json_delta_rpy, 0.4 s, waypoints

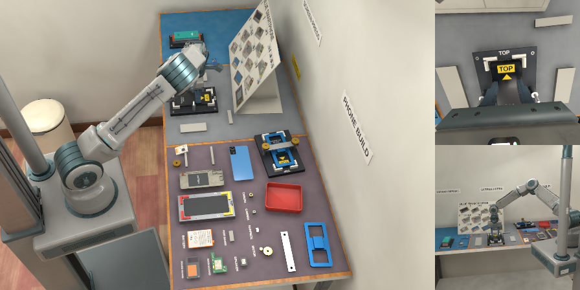R 530 360 38, 1 0 -100, -24 -97 0, 40. Base. Camera 183 -794 1238, 22 58 -78, 94 -35 0

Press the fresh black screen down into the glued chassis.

{"arm": {"position": {"x": -0.7, "y": -0.9, "z": -4.1}, "rotation": {"roll": 0.1, "pitch": 0.0, "yaw": -0.1}}, "base": {"forward": 0.1, "left": 0.0, "turn_left": 0.0}}
